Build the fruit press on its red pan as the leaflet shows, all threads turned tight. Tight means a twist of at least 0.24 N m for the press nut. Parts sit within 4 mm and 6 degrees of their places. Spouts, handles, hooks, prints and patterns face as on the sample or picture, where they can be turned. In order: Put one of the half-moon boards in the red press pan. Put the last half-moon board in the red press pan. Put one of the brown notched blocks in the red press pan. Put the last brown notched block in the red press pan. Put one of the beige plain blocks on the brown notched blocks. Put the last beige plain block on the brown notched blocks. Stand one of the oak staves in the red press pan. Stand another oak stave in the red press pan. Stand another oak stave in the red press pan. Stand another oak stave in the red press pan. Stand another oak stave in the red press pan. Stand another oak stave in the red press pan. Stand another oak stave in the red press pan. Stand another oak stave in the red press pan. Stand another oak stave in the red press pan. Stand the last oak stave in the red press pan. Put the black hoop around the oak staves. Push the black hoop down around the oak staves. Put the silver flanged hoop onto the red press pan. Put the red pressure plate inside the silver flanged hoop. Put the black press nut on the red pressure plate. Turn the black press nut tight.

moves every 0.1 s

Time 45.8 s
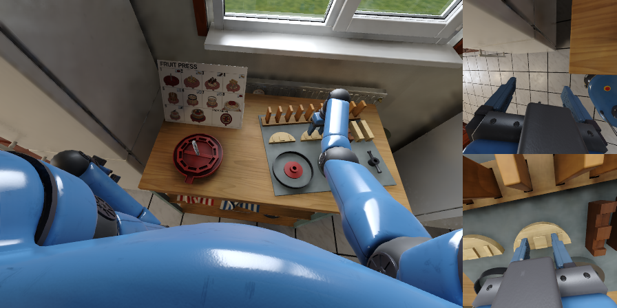C561 R607684380500600500600500509046e581615305 L382653314470591527586538467094e447648255

R500508500
R500504500
hold
hold
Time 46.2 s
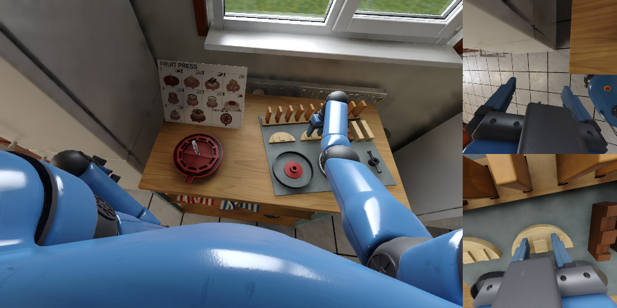C561 R607687380500600500600500509046e581614306 L382653314470591527586538467094e447648255

R500499500500500500460
R500500500500500500460
R500500500500500500460
hold
R499499499500500500468
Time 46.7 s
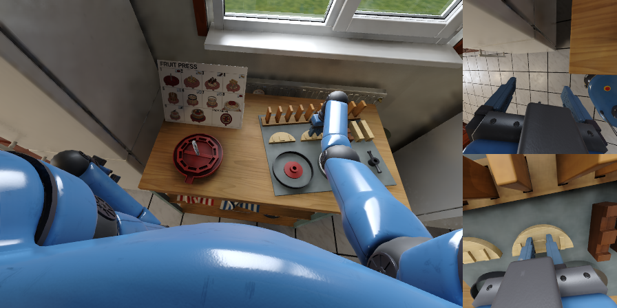C561 R607687380500600500600500509026e581614306 L382653314470591527586538467094e447648255

hold
R500498500
R500492500
R498484500
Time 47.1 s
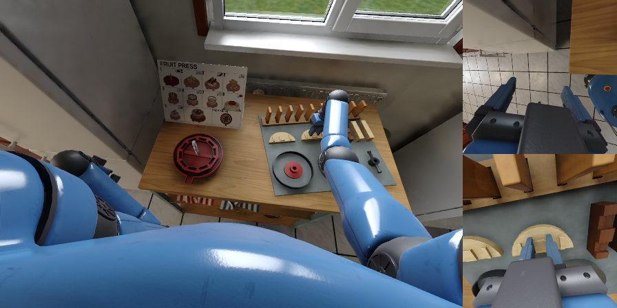C561 R607684380500600500600500509026e580614305 L382653314470591527586538467094e447648255

R487477498500501500500
R474472496
R461476495500502500500
R452482494499503501500
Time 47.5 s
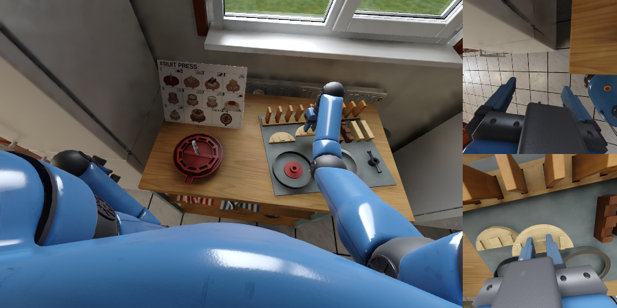C561 R594674378500600500600500507026e574621301 L382653314470591527586538467094e447648255

R448487494499503501500
R447490494500503501500
R447492493500504501500
R447493493500504501500
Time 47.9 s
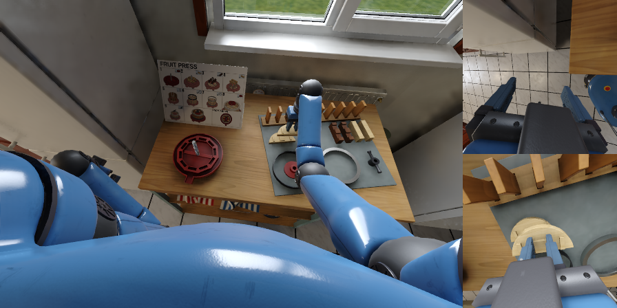C561 R570669375499600500600501501026e564626298 L382653314470591527586538467094e447648255

R446494493500503501500
R446494493500503501500
R447495493499504501500
R447495494499504501500
